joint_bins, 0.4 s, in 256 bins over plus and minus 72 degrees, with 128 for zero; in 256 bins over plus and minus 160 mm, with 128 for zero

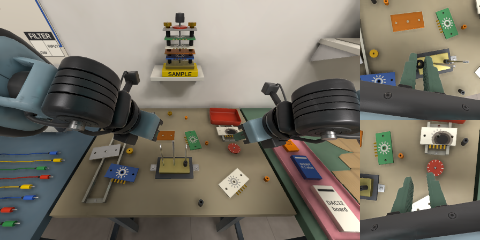R joints 146 55 -106 134 -105 70 66, 474 -190 140, 48 14 -86, 29 -96 1, 24. L joints 145 37 -98 130 -100 74 75, 458 81 172, 46 -19 -87, -37 -93 1, 12. Torso joints 347. Base. Head 0 43. Camera 217 0 443, 73 0 -68, 0 -100 0

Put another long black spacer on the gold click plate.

130 139 130 122 135 129 111 55 130 121 130 133 128 133 142 0 128 128 128 128 128 128
